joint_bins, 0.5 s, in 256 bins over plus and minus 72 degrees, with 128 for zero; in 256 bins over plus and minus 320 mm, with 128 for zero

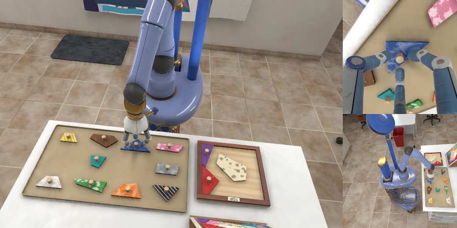R joints -5 13 -16 127 5 41 -30, 401 -58 953, 0 -1 -100, 96 27 0, 32, tips 0 -24 146, 21 12 147, -20 12 147. Torso joints 546. Base. Camera 1047 68 1788, -70 0 -72, -8 99 7

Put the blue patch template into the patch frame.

128 131 129 129 129 123 127 28 128 130 128 126 127 128 131 127 128 128 128 128 128
